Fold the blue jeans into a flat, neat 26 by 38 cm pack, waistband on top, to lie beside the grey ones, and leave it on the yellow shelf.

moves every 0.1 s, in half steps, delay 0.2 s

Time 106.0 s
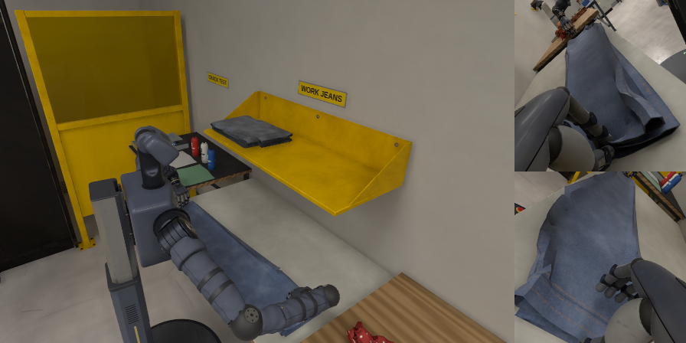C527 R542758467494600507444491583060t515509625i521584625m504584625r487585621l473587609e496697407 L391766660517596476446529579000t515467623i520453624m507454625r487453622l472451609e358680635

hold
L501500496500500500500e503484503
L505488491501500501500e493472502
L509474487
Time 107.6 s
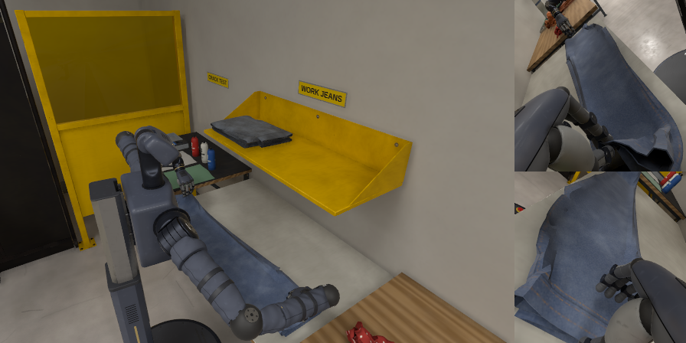C527 R542758467494600507444491583060t515509625i521584625m504584625r487585621l473587609e496697407 L405733640507599491444512582000t515468623i520453624m507454625r487453622l472451609e341646624

L538464448510500507500
L539470443510500507500
L540474442510500507500
L540476442510500507500
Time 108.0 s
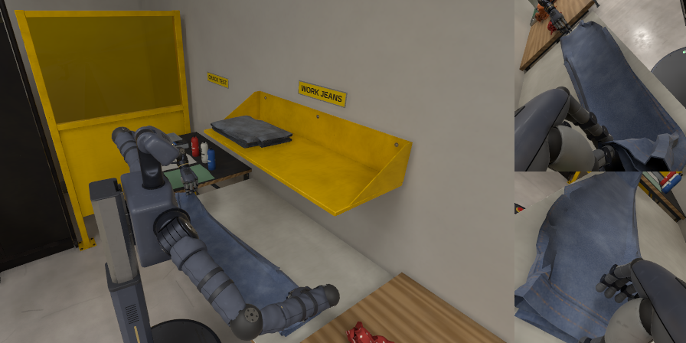C527 R542758467494600507444491583060t515509625i521584625m504584625r487585621l473587609e496697407 L413725629501600498444502582000t515468623i520453624m507454625r487453622l472451609e340640621

L540478442510500507500e509496505
L542484440510500507500e513504512
L543490439510500507500e521510519
L543500439510500507500
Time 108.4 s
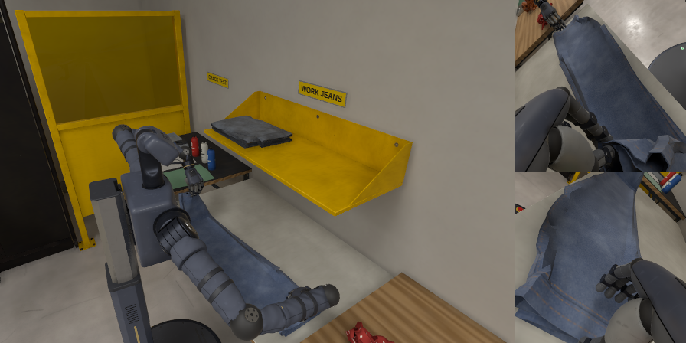C527 R542758467494600507444491583060t515509625i521584625m504584625r487585621l473587609e496697407 L420721618496600505444494582000t515468623i520454624m507454625r487453622l472451609e341639622

L544510440509500505500
L542520440509500505500
L539526443509500505500
L538532445509500505500
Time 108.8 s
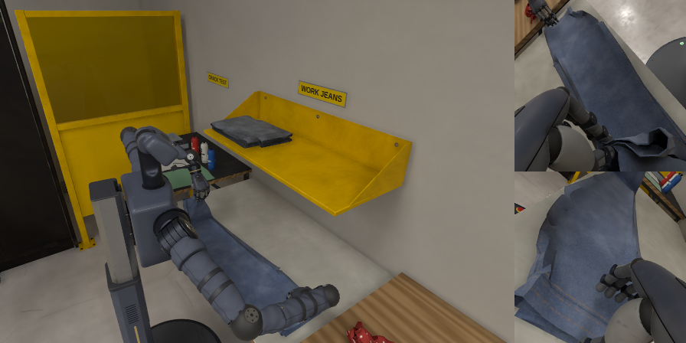C527 R542758467494600507444491583060t515509625i521584625m504584625r487585621l473587609e496697407 L430722604491599514445483582000t515468623i520454624m507454625r487453622l472451609e350647630

L538534448509498505500e558692526
L539536449510498507500e577686508
L539538449510500507500e588652494
L536540446510500507500e587624482
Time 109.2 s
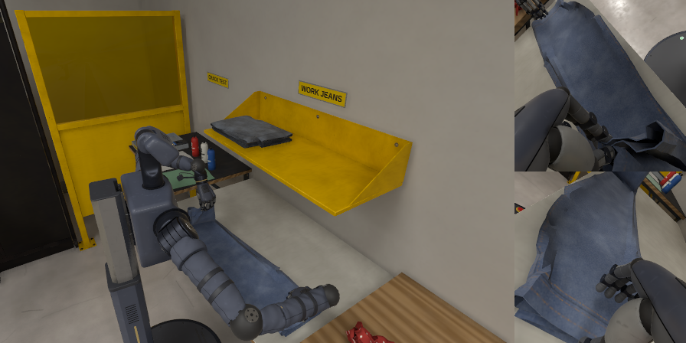C527 R542758467494600507444491583060t515509625i521584625m504584625r487585621l473587609e496697407 L437729594487597519445477580000t515468623i520454624m507454625r487453622l472451609e358674636

L535542448509500505500e581604474
L533544449507500504500
L529546454507500504500
L524544462507500504500
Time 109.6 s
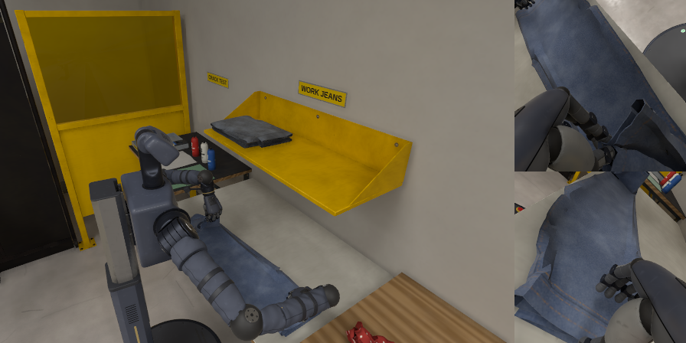C527 R542759467494600507444491583060t515509625i521584625m504584625r487585621l473587609e496697407 L445738583482595525446469578000t515468623i520454624m507454625r487453622l472451609e376703633

L520538470506500503500
L515528478504502501500
L509520484
L505510491501500501500
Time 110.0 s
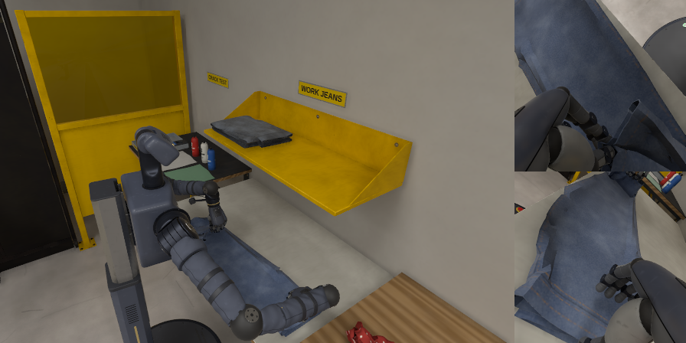C527 R542758467494600507444491583060t515509625i521584625m504584625r487585621l473587609e496697407 L450747575479593530447463577000t515468623i520454624m507454625r487453622l472451609e389715626

hold
hold
hold
hold
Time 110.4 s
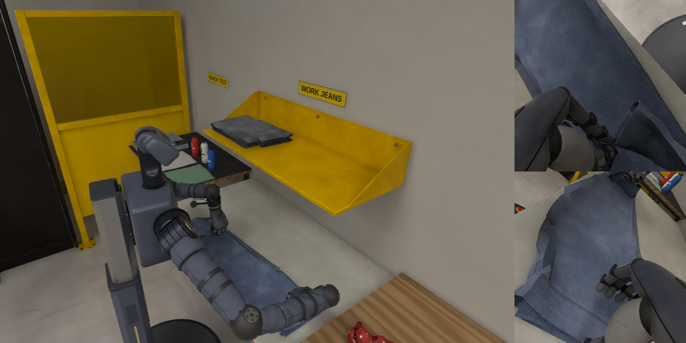C527 R542758467494600507444491583060t515509625i521584625m504584625r487585621l473587609e496697407 L451749574479593531448462576000t515468623i520454624m507454625r487453622l472451609e391717625

hold
L503506494
L507512487
L512520481
L515526475
L515528473
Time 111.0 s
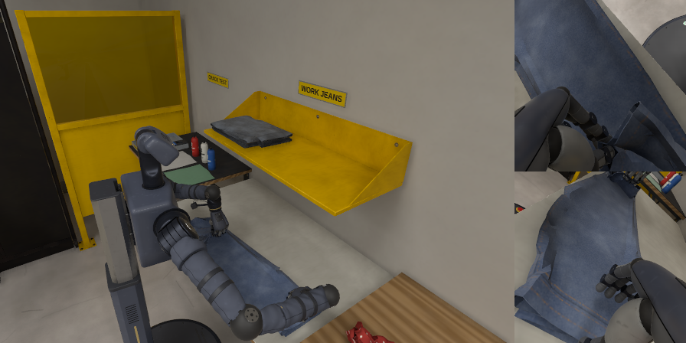C527 R542758467494600507444491583060t515509625i521584625m504584625r487585621l473587609e496697407 L452751573479593531448462576000t515468623i520454624m507454625r487453622l472451609e391718624

L515528473499500499500
L515528475496500496500
L515528478493500493500
L512522481493500493500
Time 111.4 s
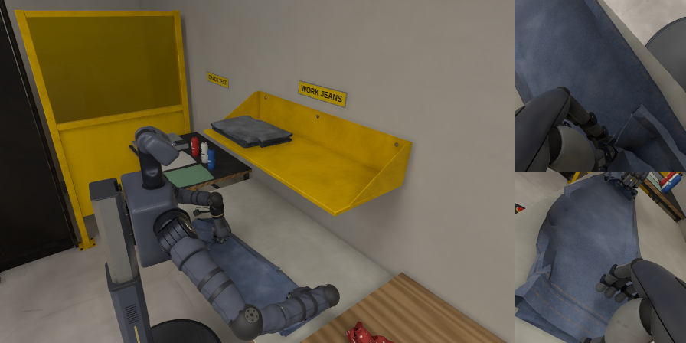C527 R542758467494600507444491583060t515509625i521584625m504584625r487585621l473587609e496697407 L455757567479593530448463577000t515468623i520454624m507454625r487453622l472451609e395722620

L508516486494500495500
L504508493
hold
hold
